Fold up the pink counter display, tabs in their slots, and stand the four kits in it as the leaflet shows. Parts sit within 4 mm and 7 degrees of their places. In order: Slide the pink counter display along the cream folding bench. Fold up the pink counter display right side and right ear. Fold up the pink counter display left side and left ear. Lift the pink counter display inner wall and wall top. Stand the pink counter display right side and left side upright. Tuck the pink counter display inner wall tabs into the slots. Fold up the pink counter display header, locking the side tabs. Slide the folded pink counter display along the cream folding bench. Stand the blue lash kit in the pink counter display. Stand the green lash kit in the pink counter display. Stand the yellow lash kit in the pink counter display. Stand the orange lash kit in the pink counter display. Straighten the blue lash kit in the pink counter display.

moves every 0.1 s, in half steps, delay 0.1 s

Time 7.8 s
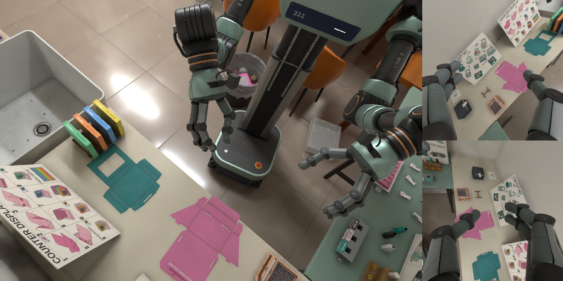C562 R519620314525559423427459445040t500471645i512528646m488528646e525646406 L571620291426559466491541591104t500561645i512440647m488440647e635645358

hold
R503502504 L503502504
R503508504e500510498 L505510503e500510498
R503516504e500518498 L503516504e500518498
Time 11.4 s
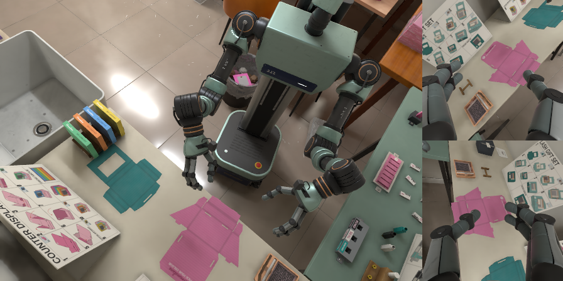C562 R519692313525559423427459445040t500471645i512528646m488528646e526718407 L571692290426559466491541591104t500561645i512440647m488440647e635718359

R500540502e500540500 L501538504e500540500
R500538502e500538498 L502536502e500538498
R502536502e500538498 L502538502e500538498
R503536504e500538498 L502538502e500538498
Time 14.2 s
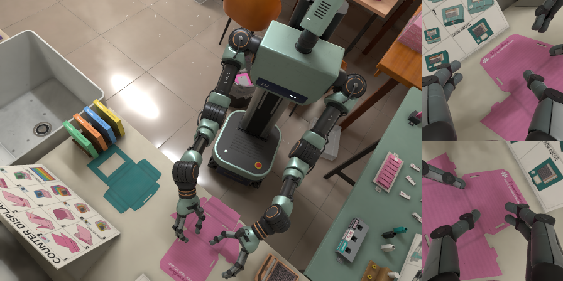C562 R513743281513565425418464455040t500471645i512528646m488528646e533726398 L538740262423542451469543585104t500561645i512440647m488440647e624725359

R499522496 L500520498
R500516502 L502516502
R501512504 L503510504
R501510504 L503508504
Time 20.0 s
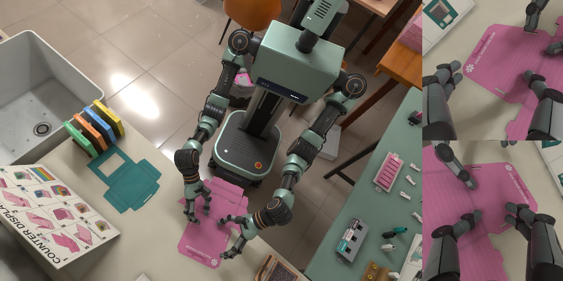C562 R523749299528564428429464440038t500473645i512528646m488528646e534743409 L542746279430565470492535593105t500563645i512440647m488440647e623729362

R500474500 L500474502
R503476493500502500500t500498500 L510474510496502501500
R504490489500504500500t500503500 L517488517498506500500
R504506489t500505499 L512508510
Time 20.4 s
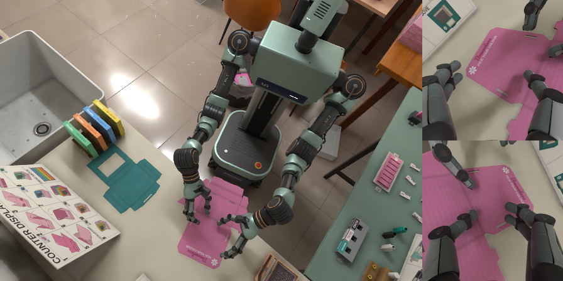C562 R522746298528565429428465440045t500466646i512528646m488528646e535740407 L543743280430564470493536593104t500562645i512440647m488440647e624730362

R501516494 L504518501
R498520500 L500520498
R498514502t500501500 L500514500
hold
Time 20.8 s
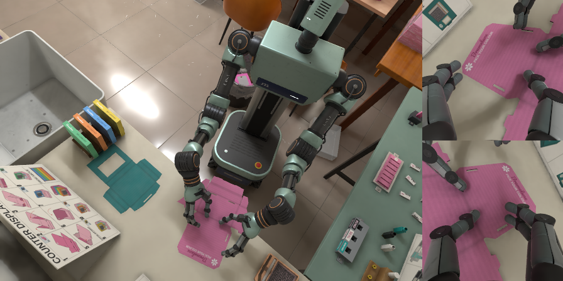C562 R522749297527565429428465440040t500471645i512528646m488528646e535741407 L544746280429564471494535593104t500562645i512440647m488440647e624731363

R500506502
L502506500
Rt500499501
Lt500502500
hold
Rt500498501 L500506500498500498500
R501506504 L498506498
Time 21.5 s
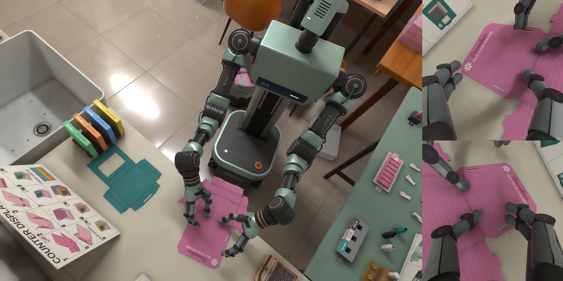C562 R523749297528564428428465440039t500472645i512528646m488528646e535741407 L544746280429564471494535593103t500561646i512440647m488440647e624731363

R502506510 L495506497
R500506514t500497501 L493508497
R500506514500500502500 L493508497t500501500
Rt500495501
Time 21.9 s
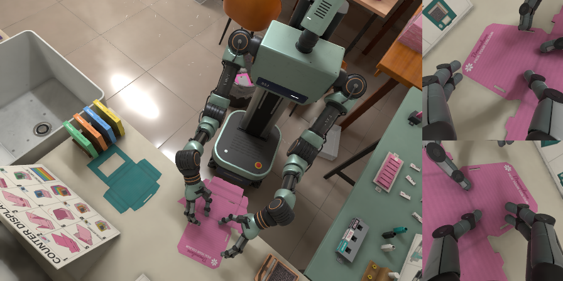C562 R523749299527564428428464441037t500474645i512528646m488528646e535743408 L543746279429564472495535594105t500563645i512440647m488440647e624730362

Rt500494501
Rt500493501 Lt500499500
hold
R501502504t500492501 L498506500
R497492505 L498494502
R495478505t500493501 L499482506
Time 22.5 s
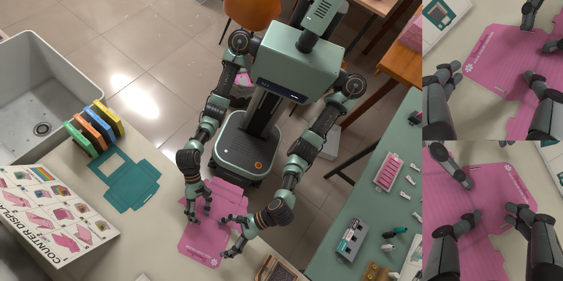C562 R523749299527564428428464441039t500471646i512528646m488528646e535743409 L543746279429565472495535594105t500563645i512440647m488440647e624729362

R496466513496496503500 L501476518498502498500t500499500
R500462522493490507500t500502499 L501476530498504498500
R504476534490484514500t500504499 L499486541497506496500
R507488539485480519500t500504499 L496496545497508494500
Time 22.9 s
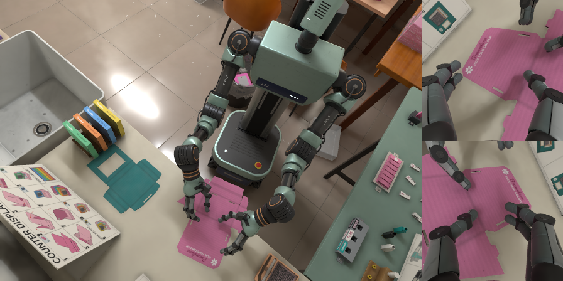C562 R522743302528563428431461439044t500466646i512528646m488528646e534743409 L543742282429565472496536593104t500562645i512440647m488440647e623731363

R508496543483476519500t500503500 L498506533499506496500
R510496545483474521500 L499514518500504498500
R510496543485476521500 L501520508
R511498543485476519500 L502518502
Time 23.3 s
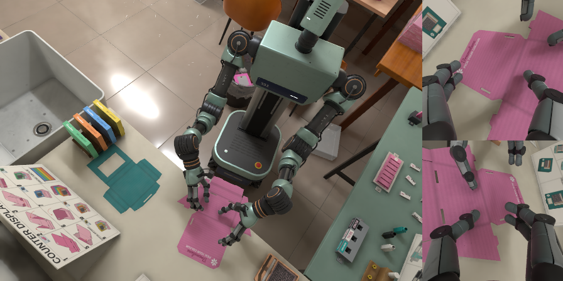C562 R523742311531559425449444434040t500470645i512528646m488528646e533749416 L542744289430567474501537593104t500561645i512440647m488440647e621734368

R512498545483476519500
R510496545483476519500
R508498547485474521500 L502504500
R510498547485476521500
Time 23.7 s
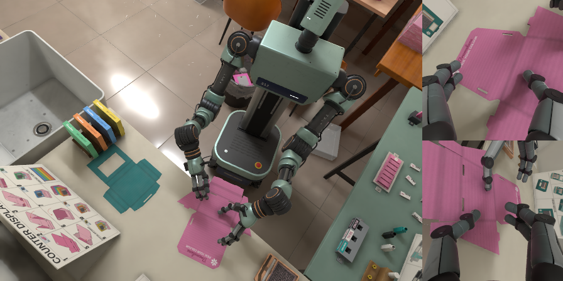C562 R526741322537554424474428436040t500471646i512528646m488528646e530755427 L542746290430567475502537593104t500561645i512440647m488440647e622735368

R510498547485476519500 Lt500501501
R510498545485476519500
R510500545485476519500
R510504545485476519500
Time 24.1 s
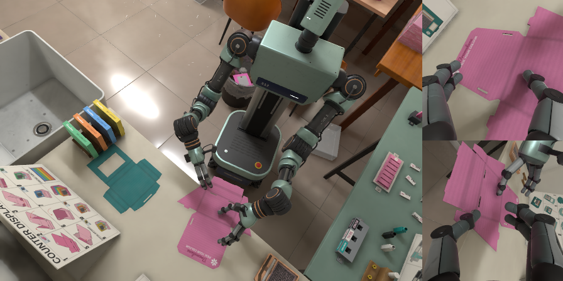C562 R528741331541552425494420441040t500471646i512528646m488528646e527758434 L542746290430567475502537593104t500561646i512440647m488440647e622735368

R508514535488482514500
R508526523493488507500
R508530513496494503500 Lt500502499
R505530507
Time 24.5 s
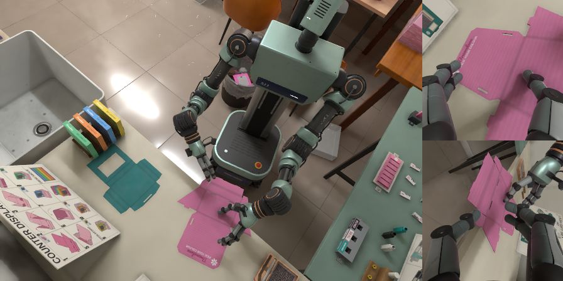C562 R530744338546550427511415449040t500471646i512528646m488528646e524760443 L542746290430567475502536593104t500561646i512440647m488440647e622735368

R503518504
hold
hold
Lt500502500
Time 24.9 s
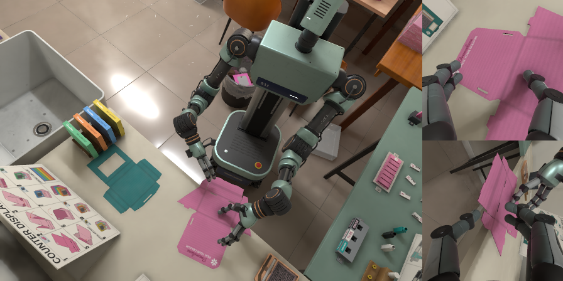C562 R530749339547550427511415449040t500471646i512528646m488528646e525762446 L542746289430567475502537593104t500561645i512440647m488440647e622735368

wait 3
R502498500
hold
R500498500
hold
hold
R508498499
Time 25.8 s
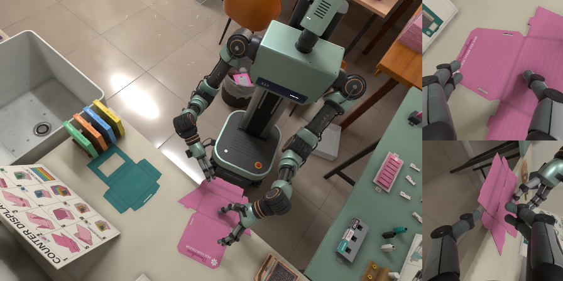C562 R530749339547550427511415449040t500471646i512528646m488528646e525762446 L542746289430567475502537593104t500561646i512440647m488440647e622735368

R513498496500500502500
R515498493
R513498494
R514498500498502500500
